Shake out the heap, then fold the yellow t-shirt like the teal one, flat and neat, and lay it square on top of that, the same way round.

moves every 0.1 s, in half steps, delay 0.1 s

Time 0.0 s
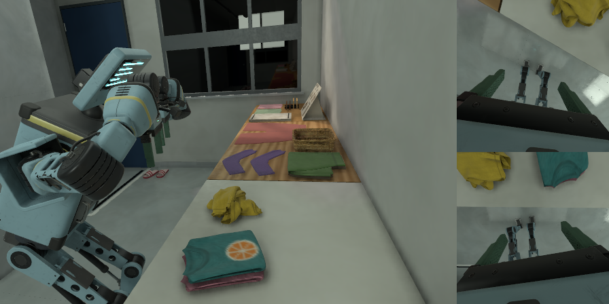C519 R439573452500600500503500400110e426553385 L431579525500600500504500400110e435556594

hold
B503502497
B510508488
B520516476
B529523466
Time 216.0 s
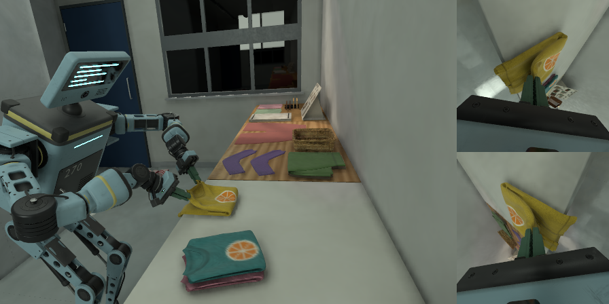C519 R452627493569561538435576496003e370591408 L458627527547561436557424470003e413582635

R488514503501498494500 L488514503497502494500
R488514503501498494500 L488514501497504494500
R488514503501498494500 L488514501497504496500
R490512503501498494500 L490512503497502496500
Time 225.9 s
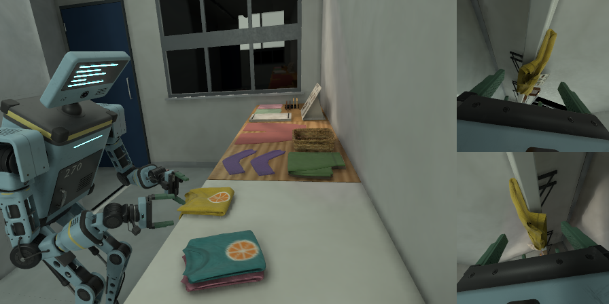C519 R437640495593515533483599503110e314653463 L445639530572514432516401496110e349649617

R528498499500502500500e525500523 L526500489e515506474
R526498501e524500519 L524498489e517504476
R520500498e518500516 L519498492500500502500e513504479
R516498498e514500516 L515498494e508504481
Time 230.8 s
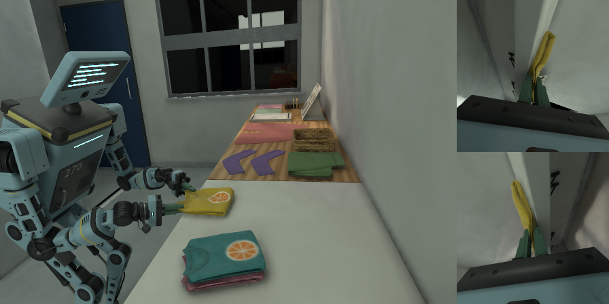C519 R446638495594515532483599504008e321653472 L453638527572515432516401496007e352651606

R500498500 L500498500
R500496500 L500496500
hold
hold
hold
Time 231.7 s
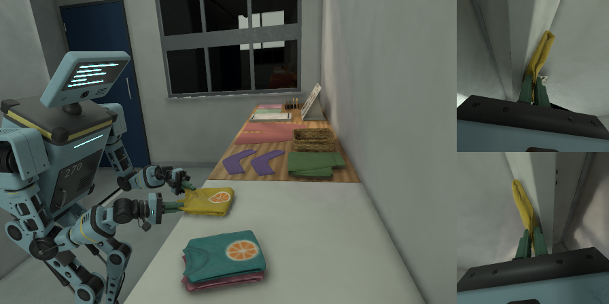C519 R446636495593518533479598505008e323653472 L453636526571518432520402496007e353651605

R502480500501500508500 L502480500501500508500
R504480500501500510500 L502478498501500510500
R504478498503500512500 L502478498503500512500
R504476498504500515500 L504476498504500515500e527498477
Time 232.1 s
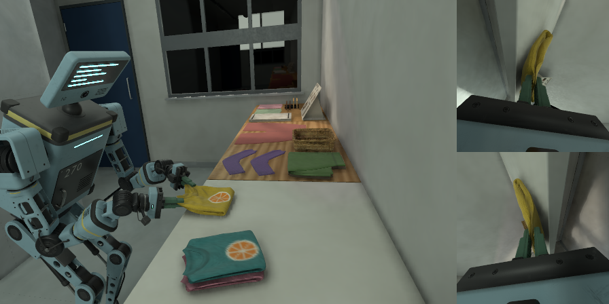C519 R446632495591525534472596506008e326652475 L453632526569524432528404494007e356651602

R508472499504500517500 L508472499504500515500e535496476
R510470497502500516500 L510470497502502516500e543492479
R512470497502500516500e551488498 L512470497502502516500
R514468498504500517500e553486480 L513468495504500517500
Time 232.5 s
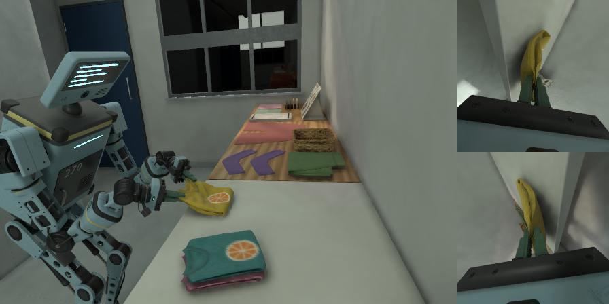C519 R448626494588534534461592508008e335650478 L455626526566534433539408492007e363650597

R515468496504500515500e555484479 L515468496504500517500
R515470496502500514500e555482475 L515470496504500515500
R517470496502500516500e556480469 L516470498504500515500
R517470496504500515500e555476475 L517470496502500514500
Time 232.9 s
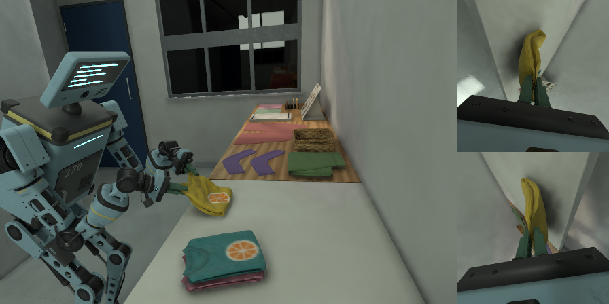C519 R451619494583543535451586510008e347647473 L458619525561543434549414489007e374647593

R517470496504500515500e554474474 L517472496502500514500
R519472496502500514500e555470464 L519472496504500515500
R521472496502500514500e553466460 L521472494504500515500
R521472494504500515500e551464460 L521472494502500514500
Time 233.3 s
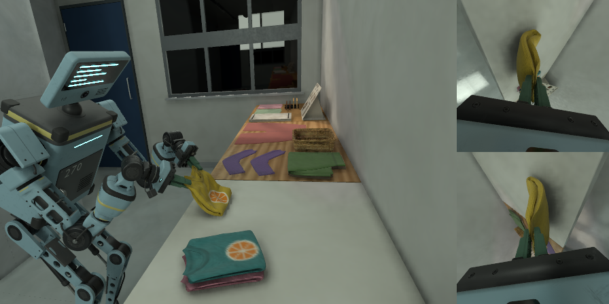C519 R455613493578551536441580513008e359641467 L462613524556551435558420488007e385641589

R521472494504500515500e549460460 L521472494502500514500
R523472495502500514500e547458461 L523472495504502515500
R523474495502500514500e545456463 L523474495504502515500e549458498
R523476495502500514500e540454467 L523476495502500514500e549456512
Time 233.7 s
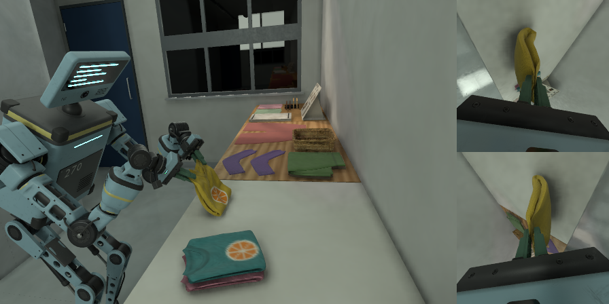C519 R460607492572559537433573515008e370632458 L467607523550559436567427485007e396633584

R523474495502500514500e538452468 L523474497502500514500e548454518
R523474495505500513500e538450470 L523474495504500515500e547452514
R525476495504500515500 L525476495504500515500e540454501
R527476493504500515500 L527476493502500514500e533454490
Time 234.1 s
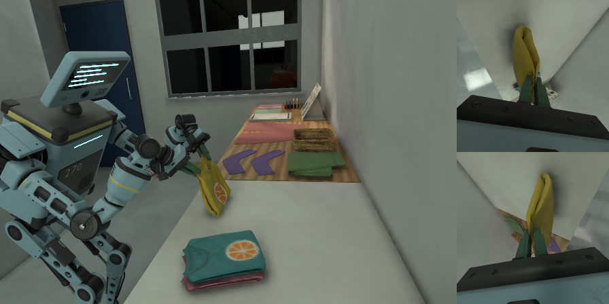C519 R466601491565565539425565516008e379622451 L472601522543565438575435484007e406623587

R527476495503498512500e531452492 L527476493503500512500e533452496
R525476493502500514500e530446482 L525478495505500513500e534448504
R525476493504500515500e528448489 L525478495504500515500e531450498
R525476495504500515500 L525476495502500514500
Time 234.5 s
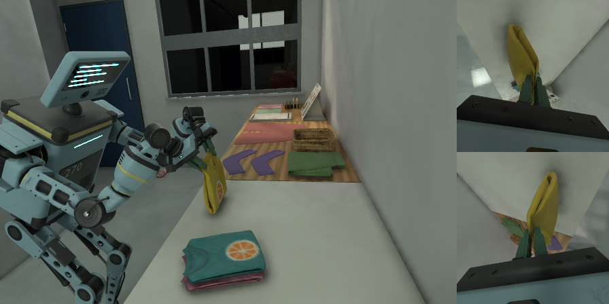C519 R472596489557571540419555518008e386611449 L478596521536571440581444482007e414613587

R521478494502500514500 L521478494502500514500
R517478496503500512500 L519478496503500512500
R517478496503500510500 L515478496503500510500
R516478498501500508500 L515478496503500508500
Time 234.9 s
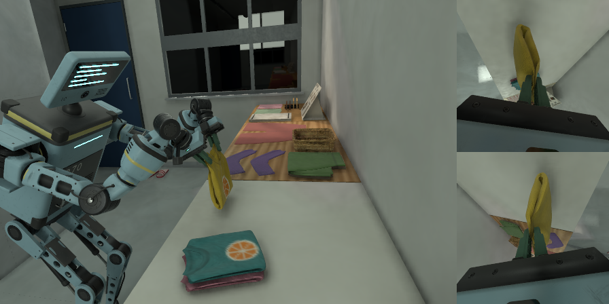C519 R476591488550576542413546519008e392600450 L483591520528575441586453482007e419602583

R514478498501500506500 L514478498501500508500
R512480497501500506500 L514478498501500506500
R513480495501500506500 L512480497501500506500
R512478497501500506500 L510478497501500506500
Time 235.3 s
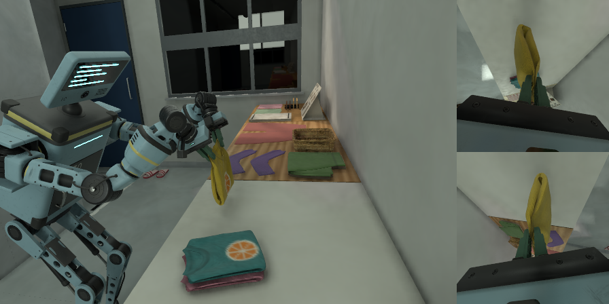C519 R479587488545578543411541519008e395592452 L486587519524578442589458481007e422594581

R510480499501502506500 L510480497501500506500
R508480499501502506500 L508480497501500508500
R506480497501500508500 L506480499503500508500
R504480497501500506500 L506482499501500506500
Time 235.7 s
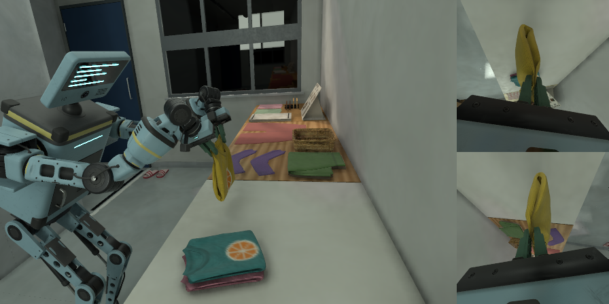C519 R482582487541580544409536520008e397584453 L488582519519580443591464480007e423586579

R502488500502500504500 L504490498
L500496500
hold
hold
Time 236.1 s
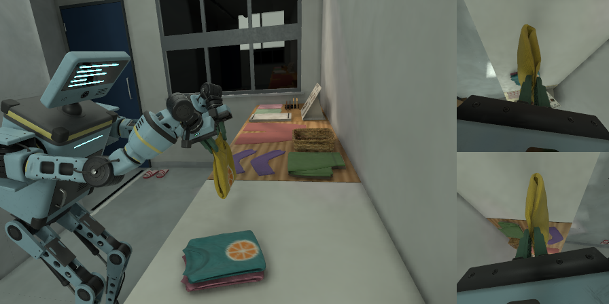C519 R482580487539581544408534520008e398579454 L489580518518580443592466480007e424582578

hold
hold
hold
hold
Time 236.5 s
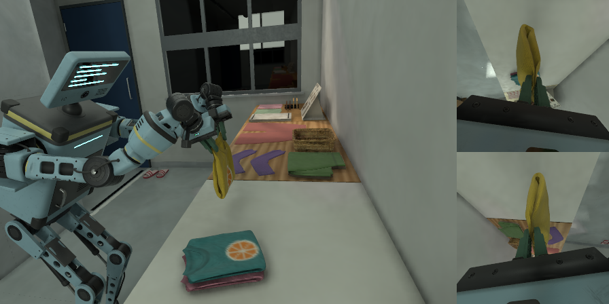C519 R482580487539581544408534520008e398579454 L489580518518580443592466480007e424582578

hold
hold
hold
hold
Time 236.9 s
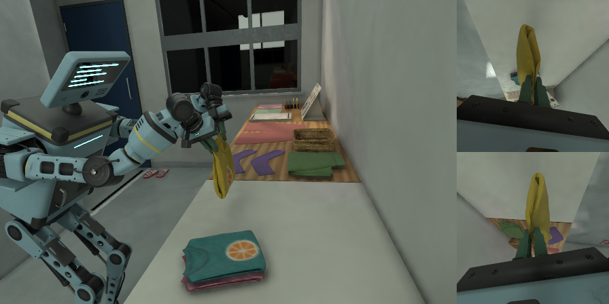C519 R482580487539581544408534520008e398579454 L489580518518580443592466480007e424582578

hold
hold
hold
hold
hold
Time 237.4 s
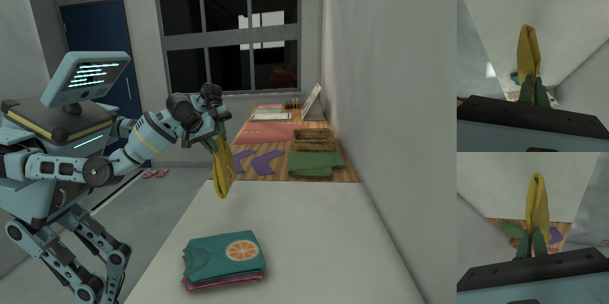C519 R482580487539581544408534520008e398579454 L489580518518580443592466480007e424582578

hold
hold
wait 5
R500502500 L500502500
Re498500504 L500502500502500502500e497496496
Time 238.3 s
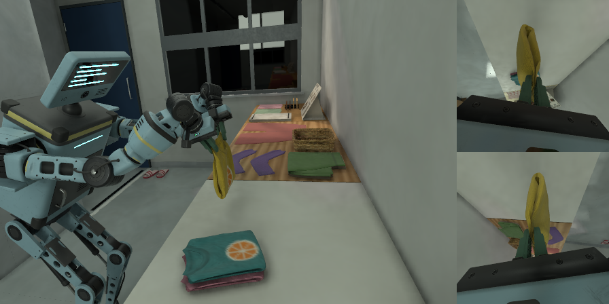C519 R482580487539581544408534520008e398579454 L489580518518580443592466480007e424582578

R500502498e496496503 L502502500e494492497
R500502500e494490503 L500502500500500500500e492490501
Re490488501 Le489492505
Re490484501 L500502500e489486505
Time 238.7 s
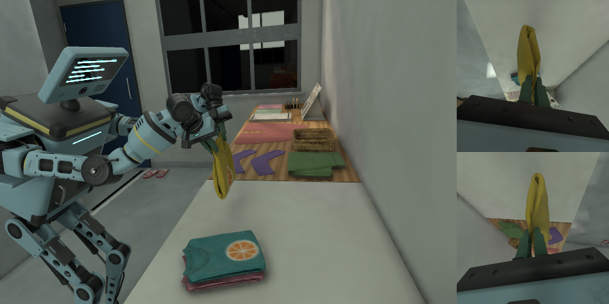C519 R482580487539581544408534520008e397579455 L489581519518580443592466480007e423580577

Re488484501 Le489484505
Re488480501 Le488480503
Re486476502 Le486476502
Re486476502 L500502500e486476502
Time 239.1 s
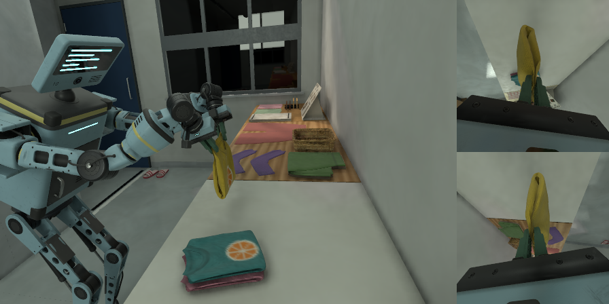C519 R482581487539581544408534520008e394574455 L489581519518580443592466480007e420576578

Re488474503 L500500500e488474503
R500502500e489478505 L500502500e488478503
Re489478505 L500496500e490478501
R500498500e492482503 Le492482501
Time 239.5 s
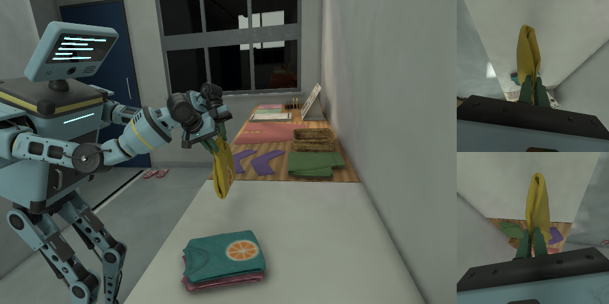C519 R482581487539581544408534520008e392569455 L489581519517580443592466480007e417571579

R500496500e496488502 L500496500
R500498500e498496500 L500498500
L500498500
hold
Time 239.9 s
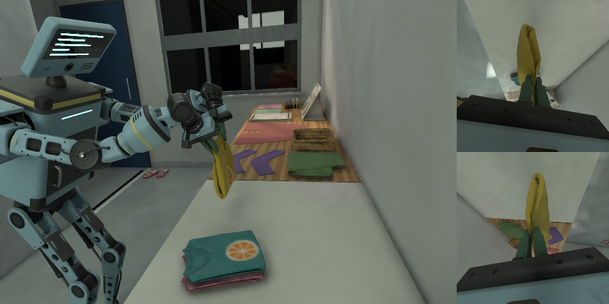C519 R482581487539581544408534520008e390567456 L489581519517581443592466480007e416568579

hold
hold
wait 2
B500499500
B501496501
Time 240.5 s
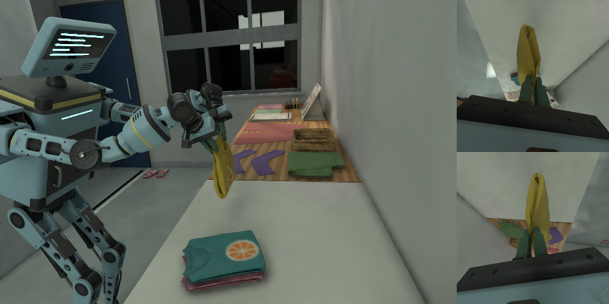C519 R482580487539581544408534520008e391566456 L489581519517580443592466480007e416569579

B501493503
B501491503
R498500498 B502489504
B502487505
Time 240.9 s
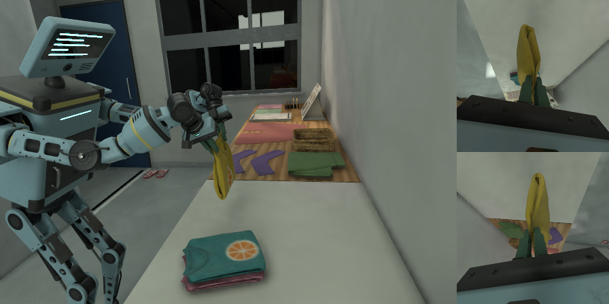C519 R482580485539581545408534519008e391566454 L489580517518580443592466481007e416569577

B503484506
B503482506
B503480507
B503478508
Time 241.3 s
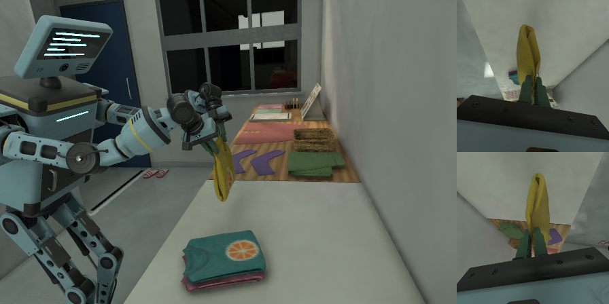C519 R483580481538581545408534518008e392567448 L489580513519580444592466482007e415569572

B504475509
B505474509
B505472509
B505470510
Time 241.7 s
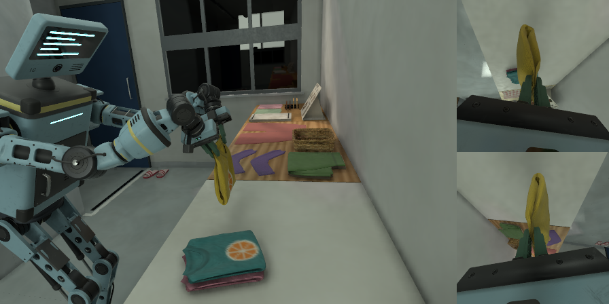C519 R484580474537581546407534515008e394567439 L489580506520580444593466485007e413569564

B505469511
B505468512
B506466512
B506464512
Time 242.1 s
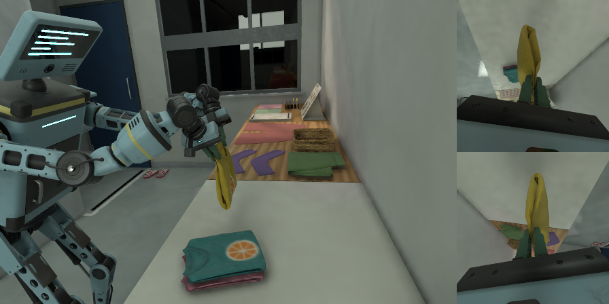C519 R485580465535581548407534512008e397567425 L489580497523580445593466489007e411569550

B506464512
B506463513
B506462514
B507461514
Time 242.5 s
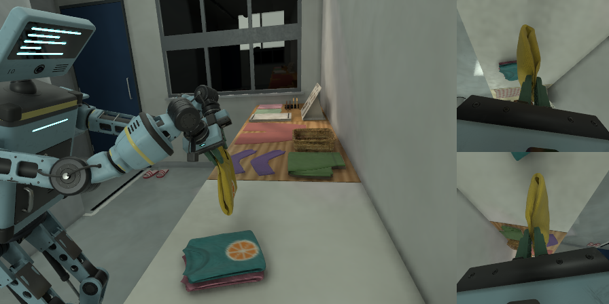C519 R487580456533581549406534508008e400567415 L490580489524580446594466492007e410569541

B507461514
B507461514
B506460514
B506460514
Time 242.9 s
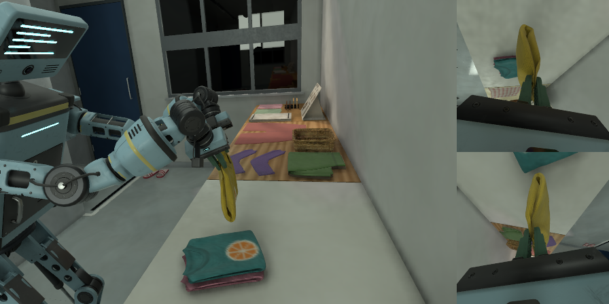C519 R490580446531581550406534504008e404567402 L491580479527580447594466496007e409569528

B507461513
B507461514
B507461514
B506462513
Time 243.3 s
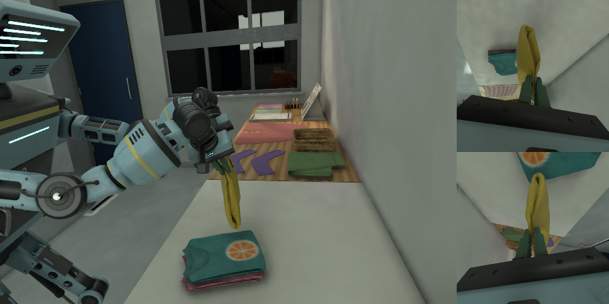C519 R493580436529581552406534500008e409567388 L493580469529580448594466500007e409568514

B506462513
B506464513
B506465512
B506466512
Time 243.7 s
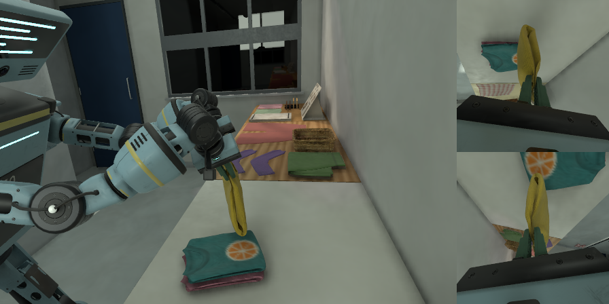C519 R496580427527581553406534497008e414567375 L495580459531581449594466504007e409568501

B506467512
B505469511
B505470510
B504472510
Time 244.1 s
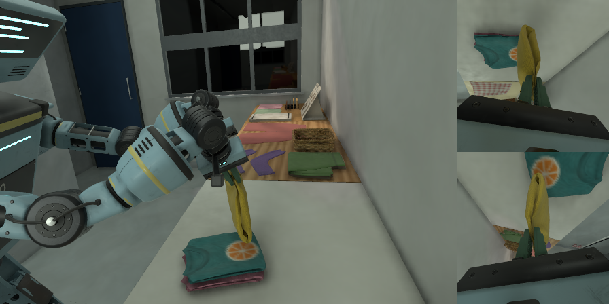C519 R499580419525581554406534493008e419567364 L497580451533581451594466507007e410568490

B504473509
B504475509
B504478508
B504480507
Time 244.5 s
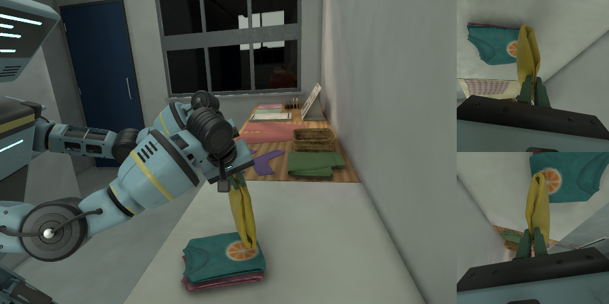C519 R502580413524581554406534491007e424567356 L498580445534581452594466509007e410568481

B503482506
B502484506
B502487505
B502489504
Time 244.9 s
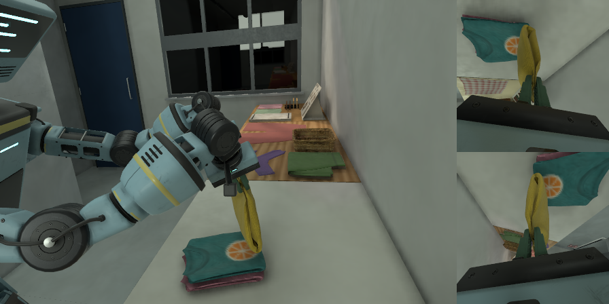C519 R503580409523581555406534489007e427567350 L500580441535581452593466511007e411568475

B501491503
B501493502
hold
B500499501
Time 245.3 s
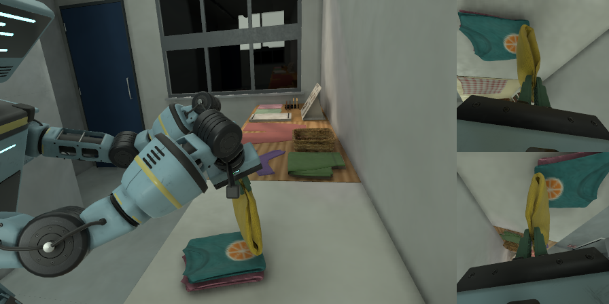C519 R504580406522581555407534488007e428567347 L500580439535581452593466512007e411568471

hold
R500500502
hold
hold
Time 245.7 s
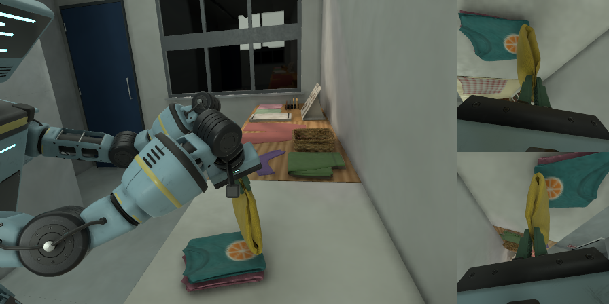C519 R504580407522581555407534488007e428567347 L500580439535580452593466512007e411568471

hold
hold
hold
hold
hold
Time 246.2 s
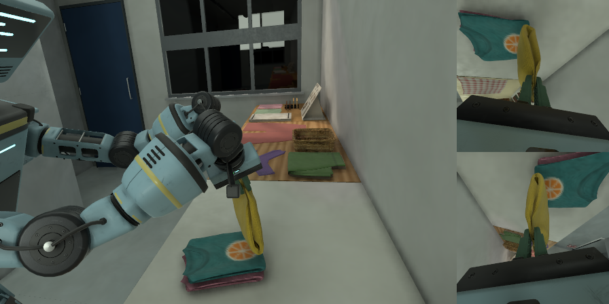C519 R504580407522581555407534488007e428567347 L500580439535580452593466512007e411568471

hold
hold
hold
hold
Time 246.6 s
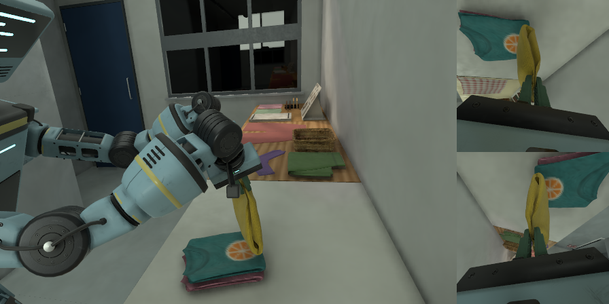C519 R504580407522581555407534488007e428567347 L500580439535581452593466512007e411568471

hold
R508502499 L506502499
R517504496500498500500 L512504497500498500500
R519504496500496500500 L517506496500496500500
R519506496 L515506496
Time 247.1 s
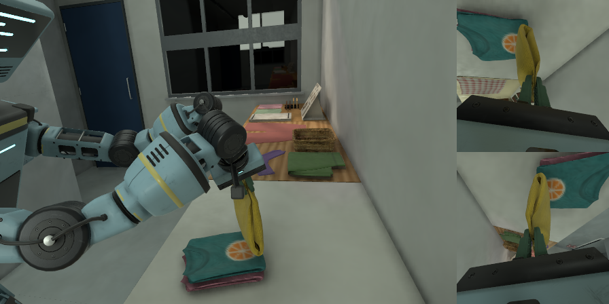C519 R507581406521581555407534487007e429564347 L502581439536580453593466513007e412567471

R516506498500498498500 L512506497500498500500
R512506497500498498500 L510506497500496500500
R510508497498498500500 L510508497
R508508497498498500500 L508508499500498498500
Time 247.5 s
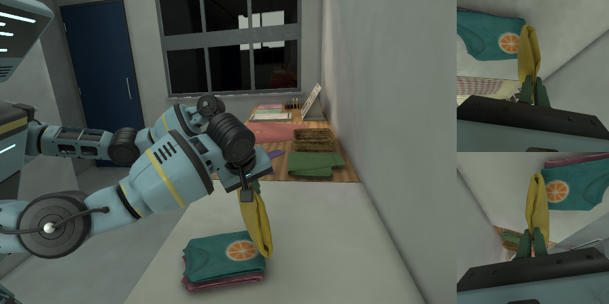C519 R510582406521580556407534486007e430560348 L505582438537580453593466515007e412565469

R508508499500498500500 L506510499
R506510501 L506510499500498500500
R504510500 L506510499
R504512498 L504512500
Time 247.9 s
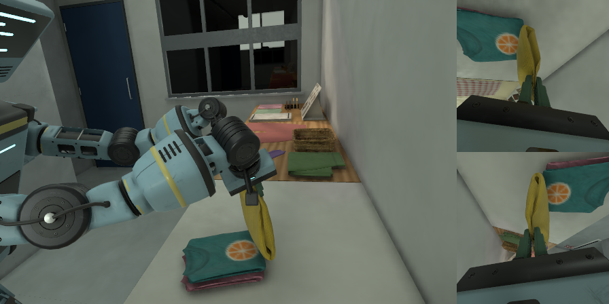C519 R512585406520581556407534485007e430557350 L506584438538580454593466516007e413565468

R504512498 L504512500
R504514500 L504512500
R502512500 L502512498
R500510498 L500514498
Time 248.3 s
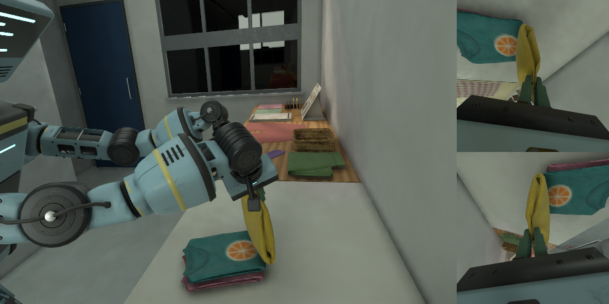C519 R512587406520581556407534485007e430557350 L507587438538580454593466516007e413565468

R498512498500500498500 L498512500
R496512498 L496510500500500498500
R492510497500500498500 L492508499500500496500
R486508498500500496500 L488508499500500496500
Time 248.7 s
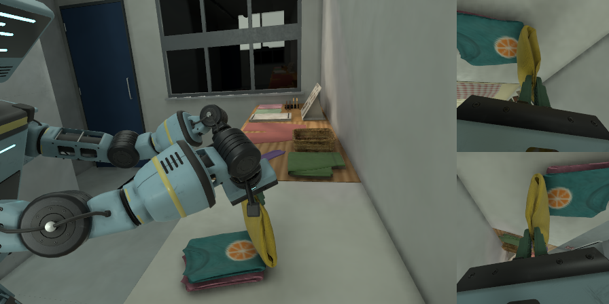C519 R512590405521580556408535485007e429560349 L506590437538580454592465516007e412567468

R484508498 L484508498
R484508498500500496500 L484508498500500498500
R484508498 L484508498500500496500
R482510496500498496500 L482508498500500496500
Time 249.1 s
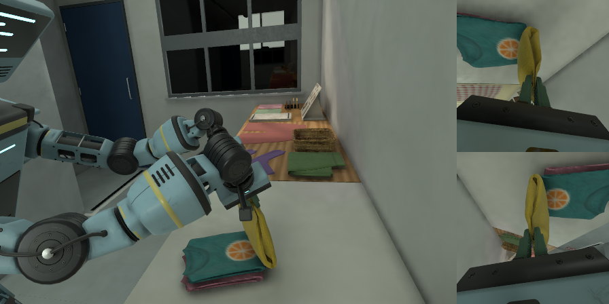C519 R508592405524579556409538485007e428569345 L503592437540579455591462515007e410574470

R482506496 L480506498500500496500
R480506498500500496500 L478506497500500496500e483534504
R478506497500500496500 L478506497500500496500
R476508495500500496500e485540490 L478506495500500496500
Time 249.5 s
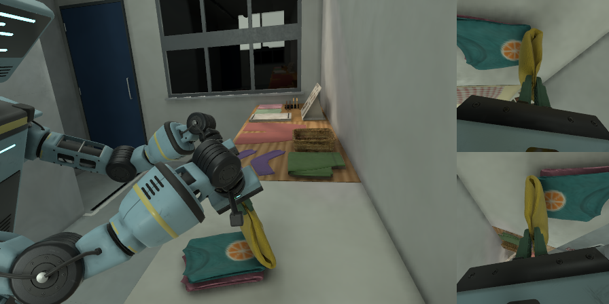C519 R504593404526579556410541485007e426576342 L499593436543578455590459515007e406581472

R476506495502500496500e483538490 L476508495500500496500
R476506497502500496500 L476508495500500496500
R478506497501500494500 L478506497501500494500
R478510497 L478510497500500496500
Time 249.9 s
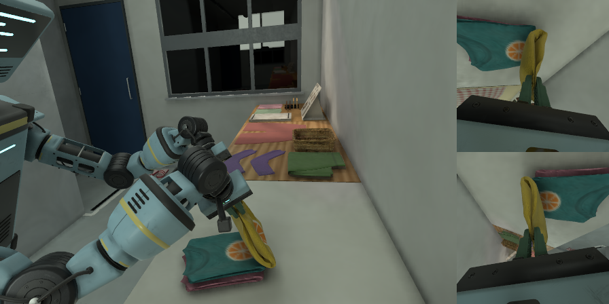C519 R499594403529577557411544486007e423584339 L493594435546577455589456515007e403587473

R480510498500498496500 L480508498501500494500
R480508498501498494500 L482508498501500494500
R480510496501500492500 L480512498501500494500
R482510496501500492500 L482510498501500494500
